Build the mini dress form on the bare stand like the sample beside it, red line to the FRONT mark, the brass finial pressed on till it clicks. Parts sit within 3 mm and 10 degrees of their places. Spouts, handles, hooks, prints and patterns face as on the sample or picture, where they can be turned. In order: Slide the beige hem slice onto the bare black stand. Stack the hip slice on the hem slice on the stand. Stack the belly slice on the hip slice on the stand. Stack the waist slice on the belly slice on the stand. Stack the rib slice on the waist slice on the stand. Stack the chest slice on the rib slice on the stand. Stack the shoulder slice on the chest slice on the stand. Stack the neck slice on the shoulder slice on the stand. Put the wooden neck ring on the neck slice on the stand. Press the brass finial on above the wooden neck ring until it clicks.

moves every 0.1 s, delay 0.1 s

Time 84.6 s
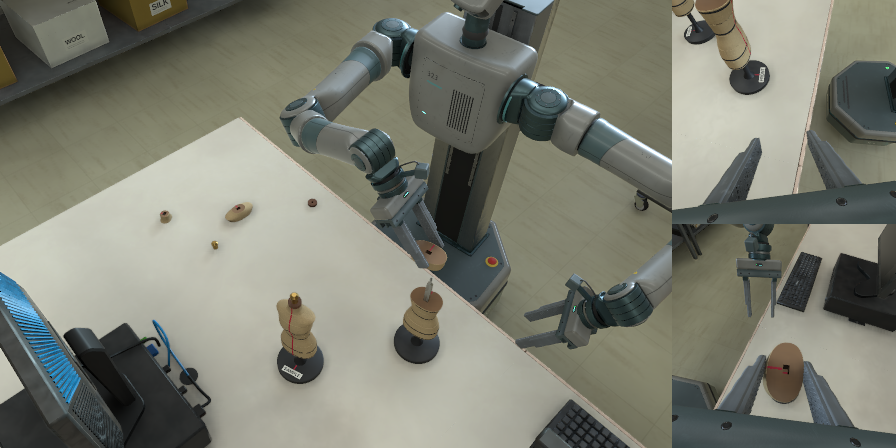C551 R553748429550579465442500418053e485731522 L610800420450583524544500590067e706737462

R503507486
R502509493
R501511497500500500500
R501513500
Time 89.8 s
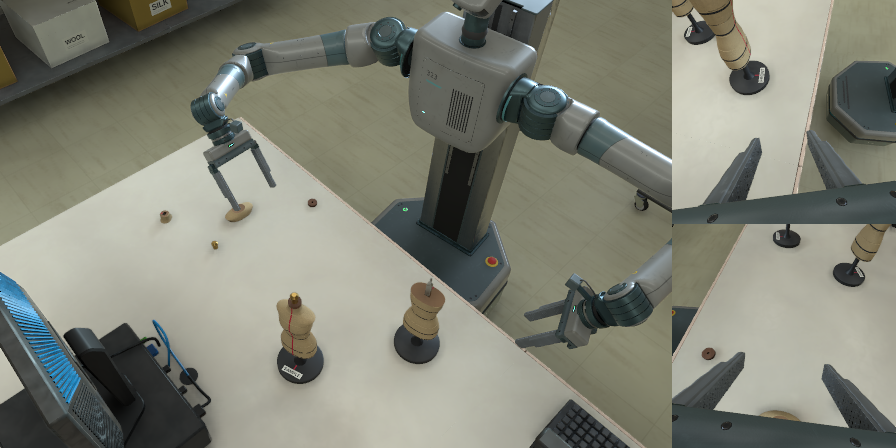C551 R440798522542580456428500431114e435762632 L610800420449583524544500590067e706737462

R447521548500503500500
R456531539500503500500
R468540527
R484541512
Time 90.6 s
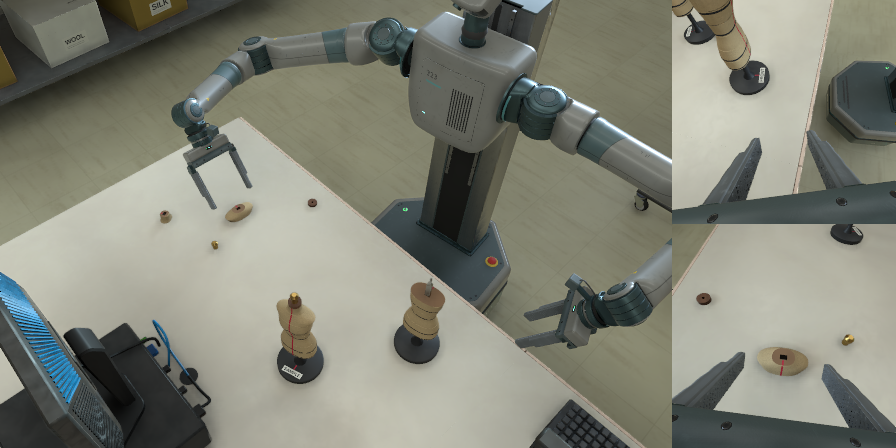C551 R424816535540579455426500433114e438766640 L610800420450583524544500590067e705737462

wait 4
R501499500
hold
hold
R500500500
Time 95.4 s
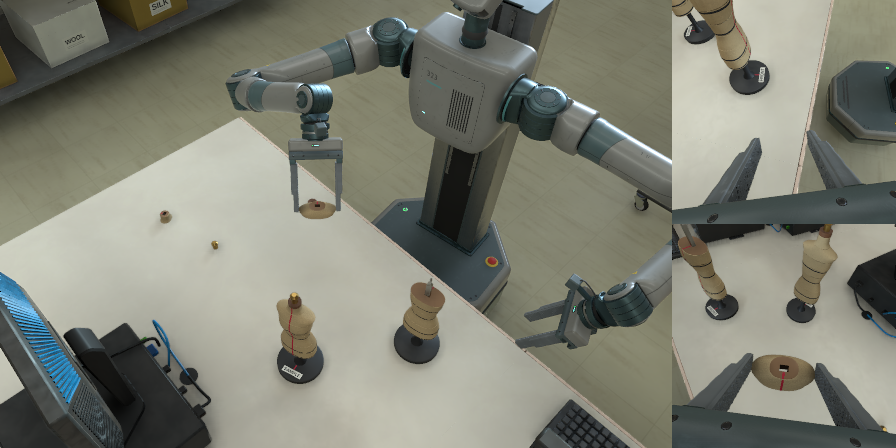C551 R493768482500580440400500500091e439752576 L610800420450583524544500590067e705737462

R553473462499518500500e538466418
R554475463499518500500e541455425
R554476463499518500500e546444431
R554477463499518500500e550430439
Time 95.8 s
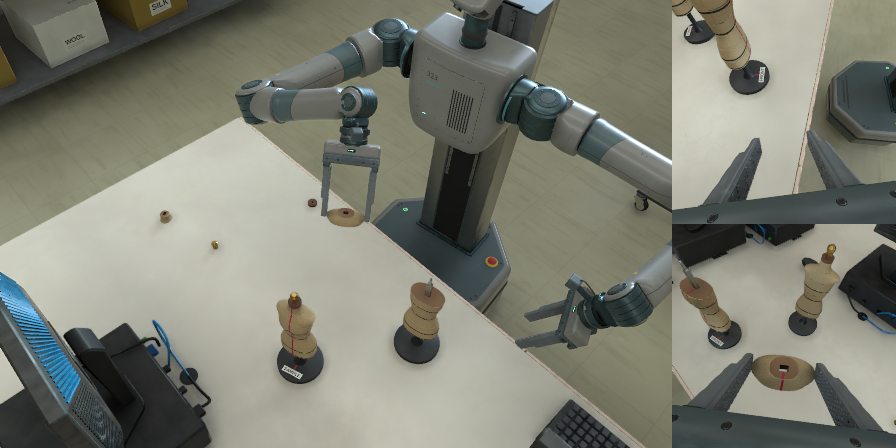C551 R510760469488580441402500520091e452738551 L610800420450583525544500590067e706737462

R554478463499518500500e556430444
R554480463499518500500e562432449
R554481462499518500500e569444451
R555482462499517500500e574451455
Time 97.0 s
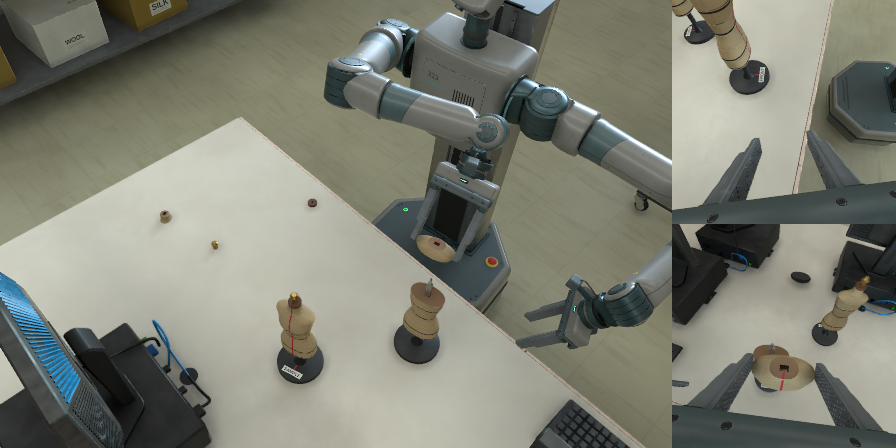C551 R554747438465580450418500557091e507699519 L610800420450583524544500590067e705737462

hold
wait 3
R499499502
R499499503
hold
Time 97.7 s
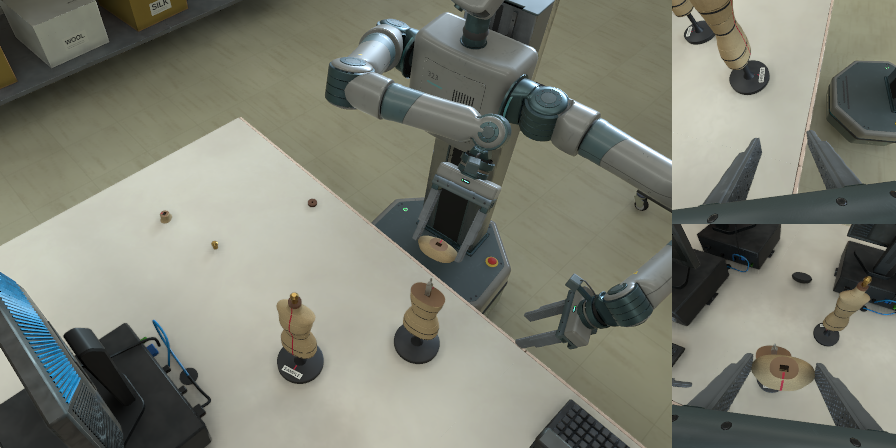C551 R554747438465580450418500557091e507699519 L610800420449583524544500590067e705737462

hold
hold
R497500490
R494501478
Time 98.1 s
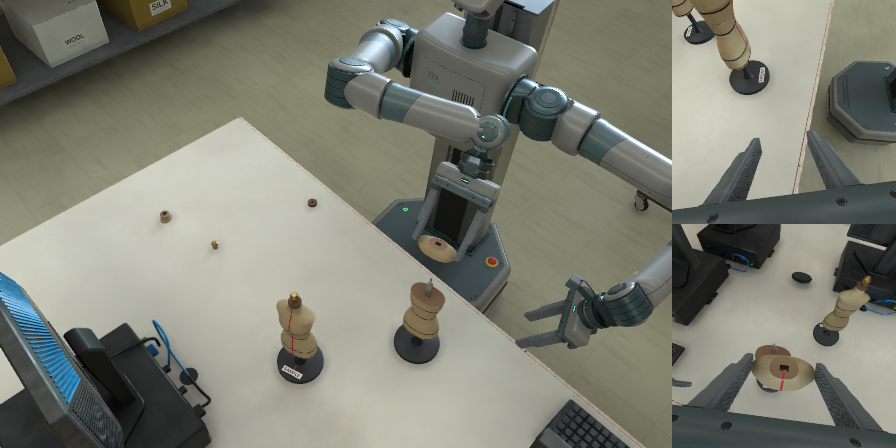C551 R554747437465580450418500557091e507699519 L610800420449583524544500590067e705737462

R491502469500501500500
R491503467
R492504473
R495506481
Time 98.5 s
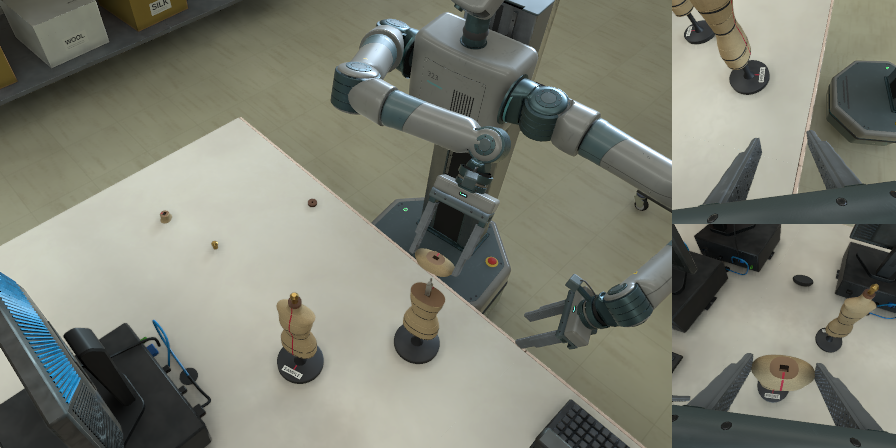C551 R551749427465580451418499558091e511702517 L610800420450583524544500590067e705737462

R497508490
R498510495
R499511499
R499513501
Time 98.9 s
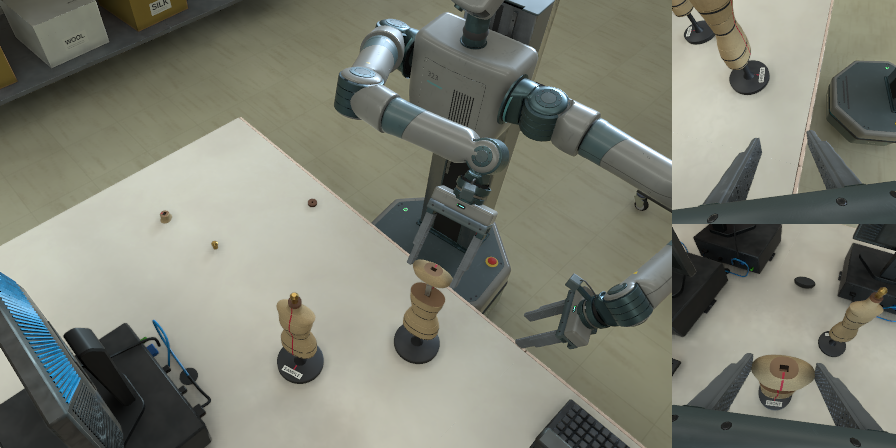C551 R551752424465580451418500558091e512704516 L610800420450583524544500590067e706737462

R500515501
R500517502
R500519502
R500521502
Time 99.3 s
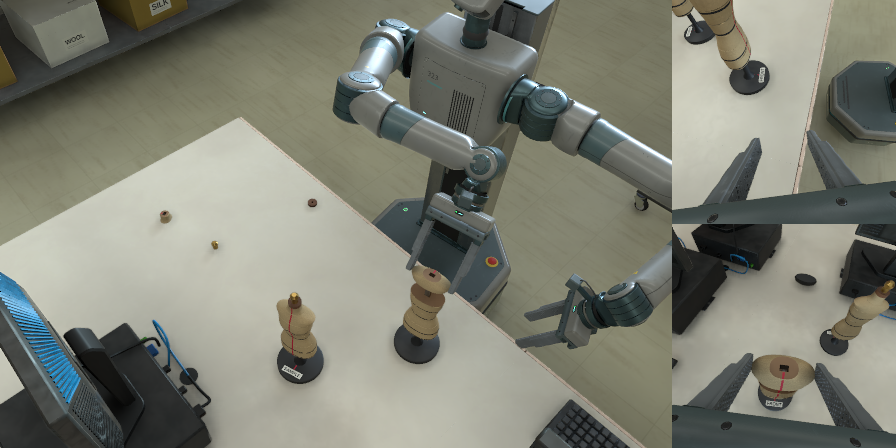C551 R551758424465580451418500558091e511707515 L610800420449583524544500590067e706737462

R499525502
R499528502
R500525501
R500519501
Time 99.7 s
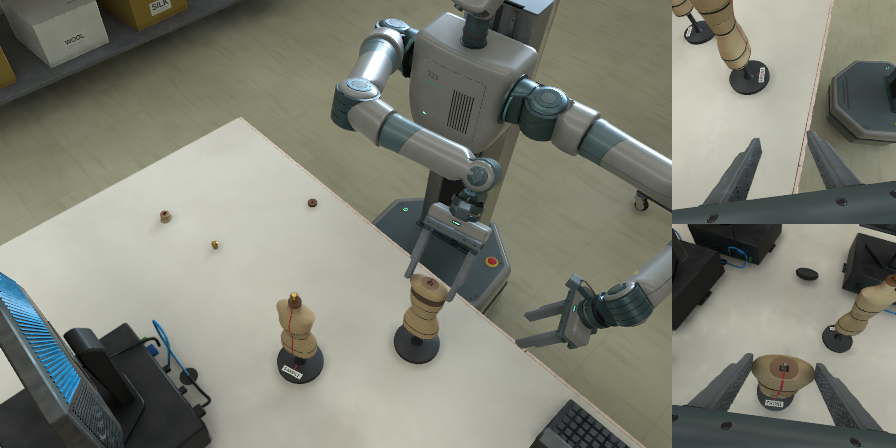C551 R551766424465580451418500558091e510712515 L610800420450583524544500590067e706737462

R500512502
R500505502
hold
hold
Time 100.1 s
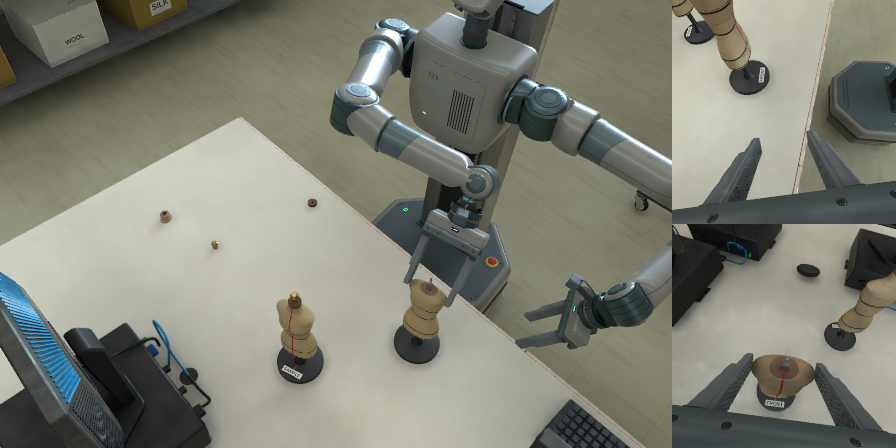C551 R551769424465579450418500558091e510714514 L610800420449583524544500590067e706737462

R500500502500500500521
hold
hold
hold
R502492505
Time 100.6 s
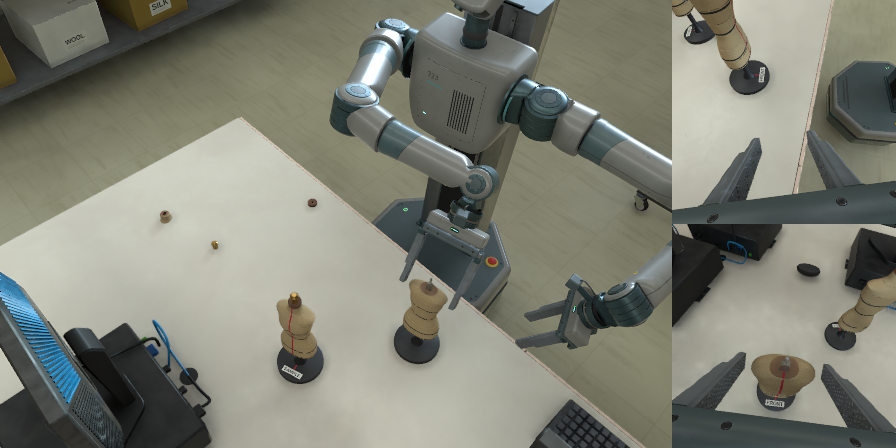C551 R551769424465580451418500558112e510714514 L610800420450583524544500590067e706737462

R507482511
R509470522500500500460
R509461534500499500460
R498461546500498500460
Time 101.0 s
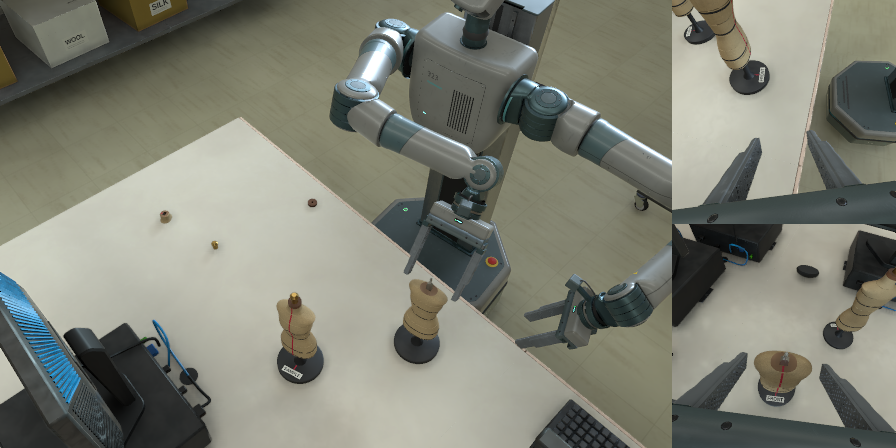C551 R553762430465579450418500557076e509709516 L610800420449583525544500590067e706737462

R483470554500495500482
R467481558501493500500
R457490558501490500500
R453495557501488500500
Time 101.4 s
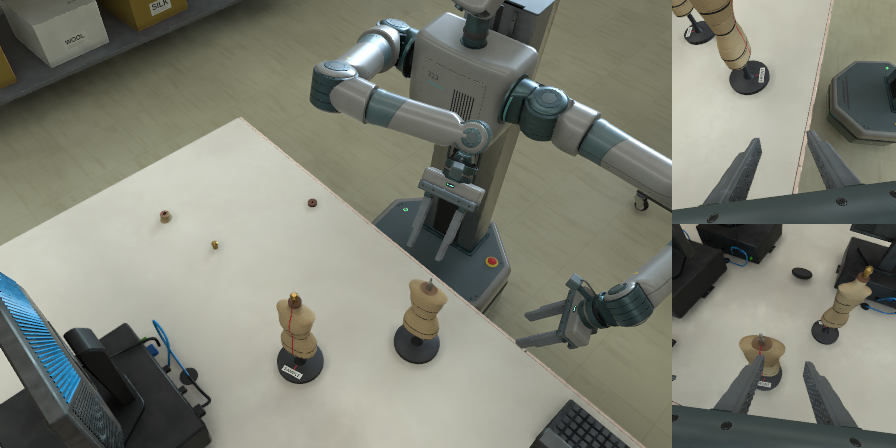C551 R545754446469579448414500552058e492703524 L610800420449583525544500590067e705737462

R451499556501487500500
R449501555501487500500
R447503553501487500500
R445505551501487500500
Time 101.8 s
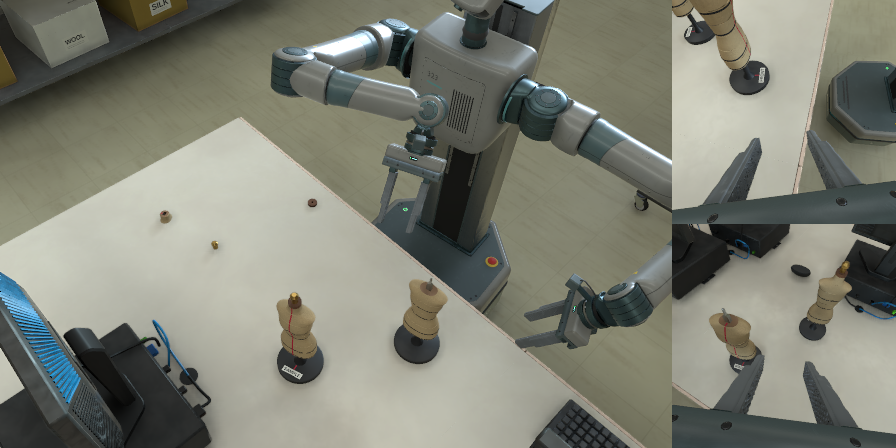C551 R527754465478579443407500537058e469704539 L610800420449583525544500590067e706737462

R443508549501487500500e436517567
R442510546500487500500e440520572
R441511544500487500500
R441513543500487500500
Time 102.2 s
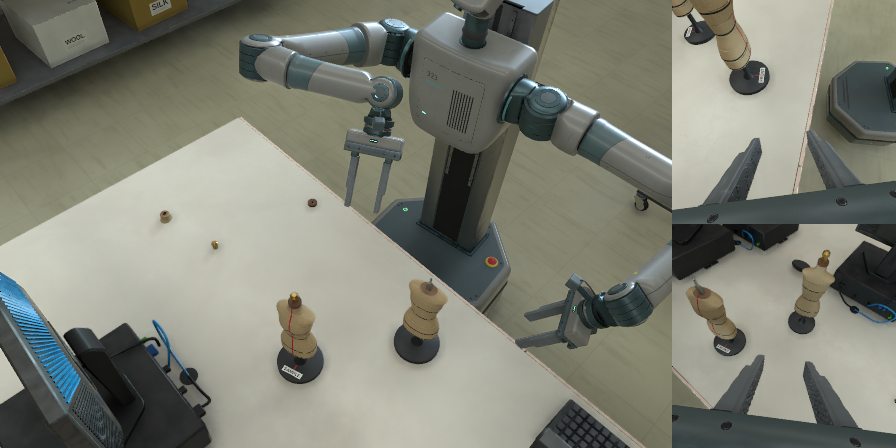C551 R508758479486579440403500523058e449710562 L610800420449583525544500590067e706737462

R440514541501487500500
R439515539501487500500e463529587
R439517537500487500500
R438518536500487500500
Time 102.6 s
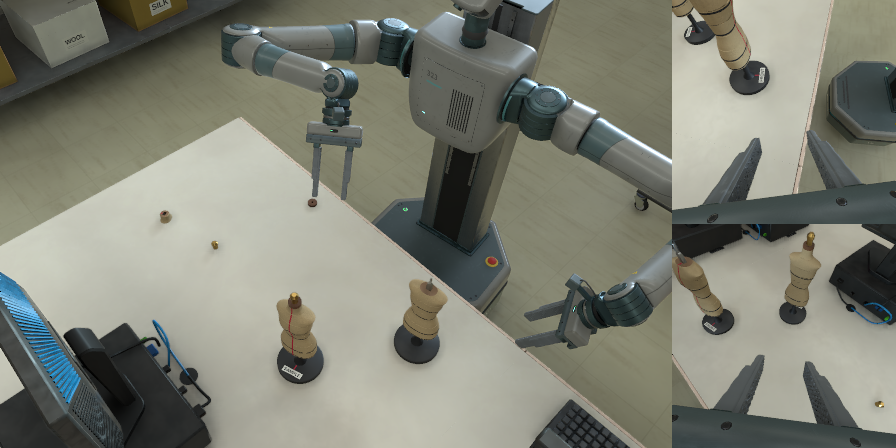C551 R491762490494579440400500510058e435720589 L610800420449583525544500590067e706737462

R438519535500487500500
R437520533500487500500
R437521531500487500500e497522571
R436522530499487500500
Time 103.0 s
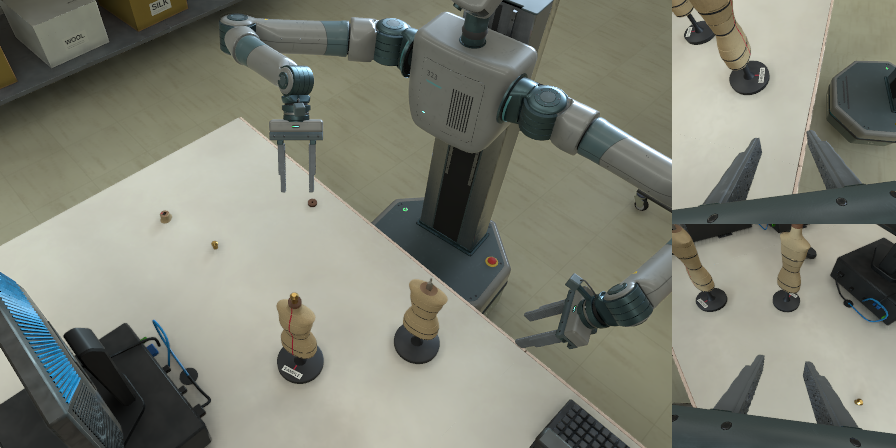C551 R471769500503580440400500495058e431729615 L610800420449583524544500590067e706737462

R436522529499487501500
R436523529499487501500
R436523528500487501500
R436523527500488500500
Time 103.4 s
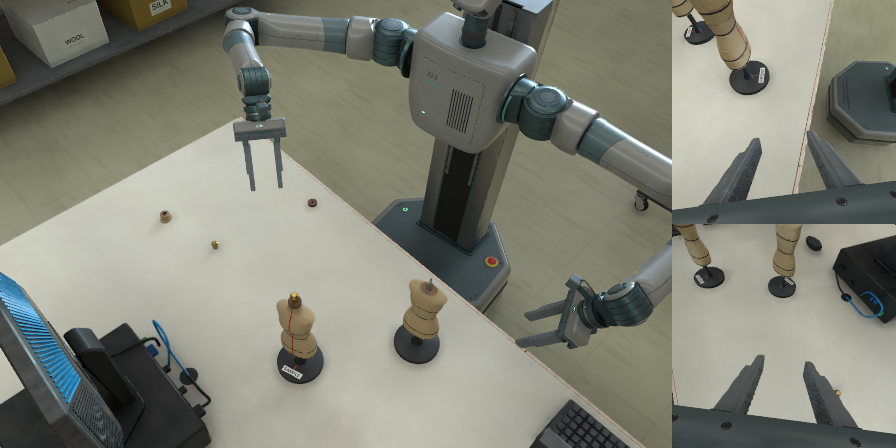C551 R448777509513579441402500479058e432735632 L610800420449583524544500590067e706737462

R436524527500490500500
R435524527500493500500e504508519
R434524528
R434523527500498501500
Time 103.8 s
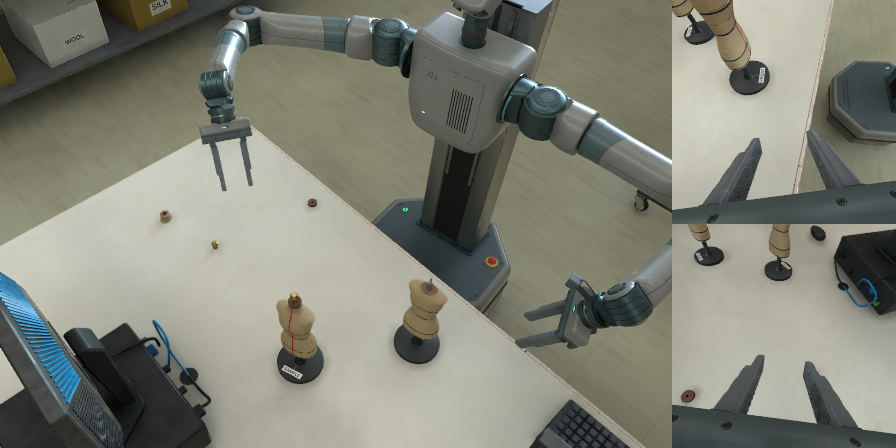C551 R429784516518579442404501472058e433739639 L610800420449583524544500590067e705737462

R434523527
R434524527
R434524527
R435524527
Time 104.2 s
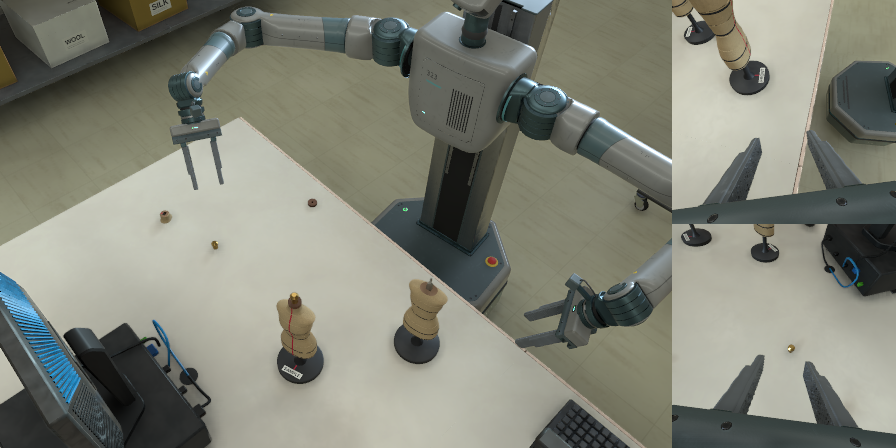C551 R408792525518579442404501471058e434742640 L610800420450583524544500590067e705737462

R435524527
R435524526
R435526525
R441531518
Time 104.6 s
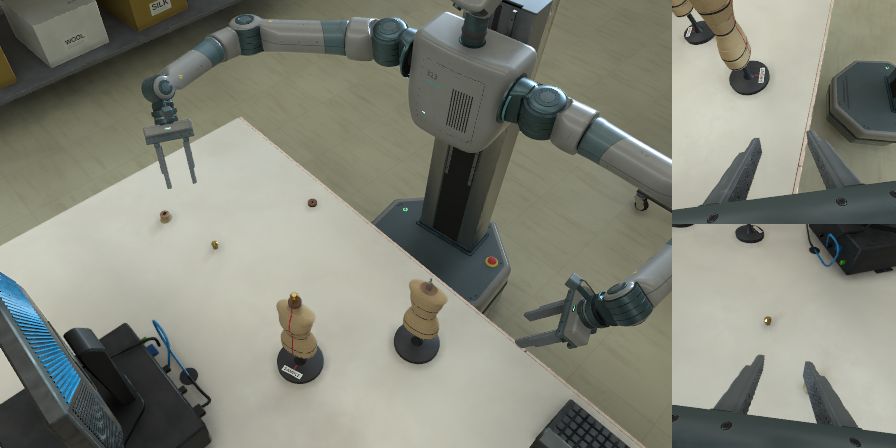C551 R384801533518579442404501471058e433745634 L610800420450583524544500590067e705737462

R451540507
R467543496
R482538488
R494527488
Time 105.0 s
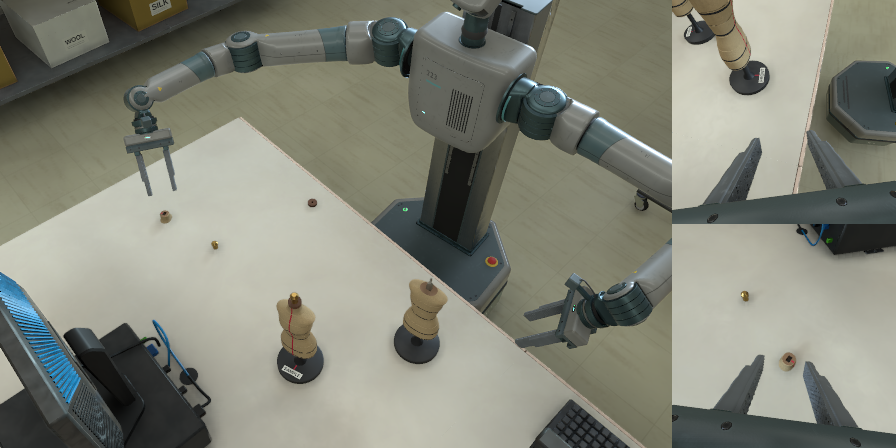C551 R373813533519579442404501471058e432751619 L610800420450583524544500590067e706737462

R499515491
hold
hold
hold
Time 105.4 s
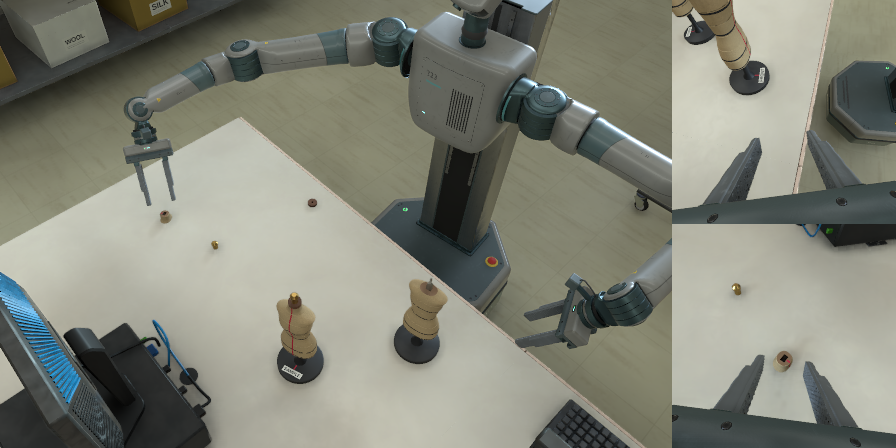C551 R373816531518580442404500471058e432753616 L610800420450583524544500590067e706737462

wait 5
R501499500
hold
hold
R503505495499499500500
R504512490
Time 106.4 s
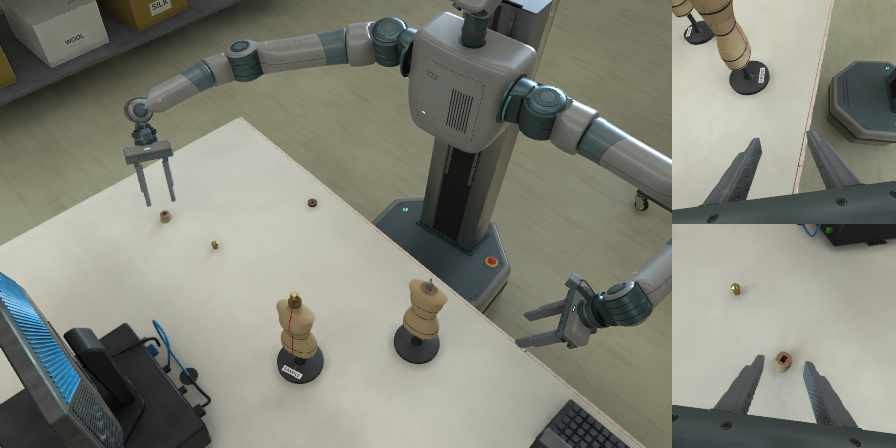C551 R373817530518580442404500471058e432753616 L610800420450583524544500590067e706737462

R505518487
R504519486500499500500
R504517488
R504514490
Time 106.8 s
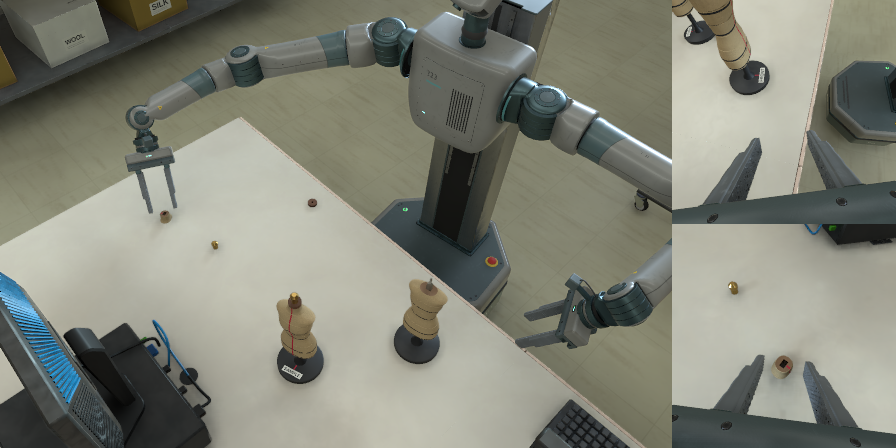C551 R374822526518579442405500470058e433756611 L610800420450583524544500590067e706737462

R503509494
hold
hold
hold
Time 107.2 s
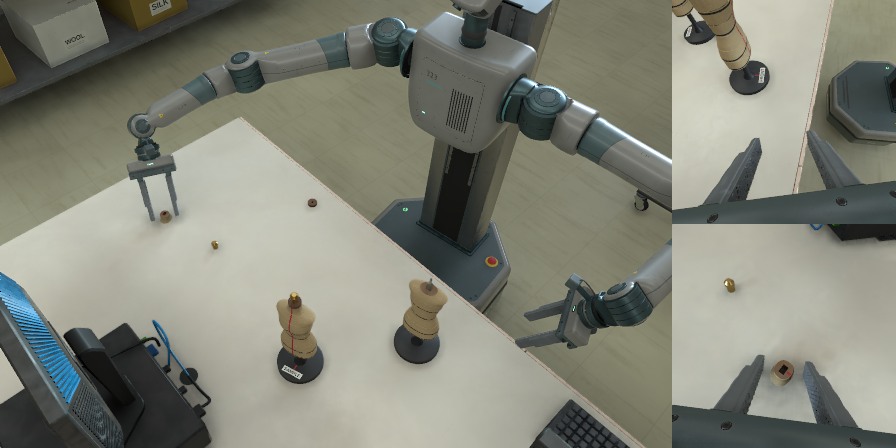C551 R375825524519579442405500470058e433758609 L610800420450583524544500590067e706737462

R501499501500500500463
hold
hold
hold
